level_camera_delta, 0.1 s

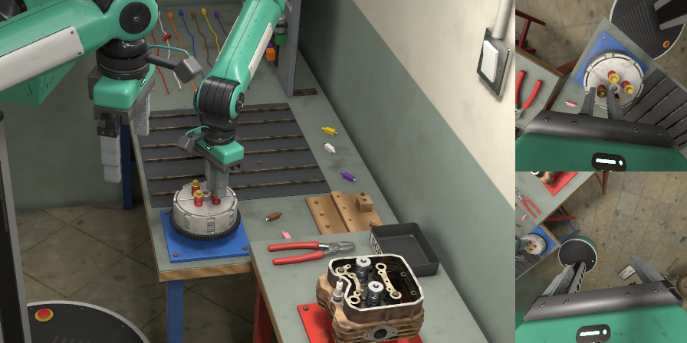R -142 637 978, 0 100 0, -20 0 -98, 110. L -28 1009 1418, 0 100 -1, -61 0 79, 22. Base. Camera 1138, 3 56 83, 100 -5 0

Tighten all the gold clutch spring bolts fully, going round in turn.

R501500500500500500500 L501492502501500500505 B500500500
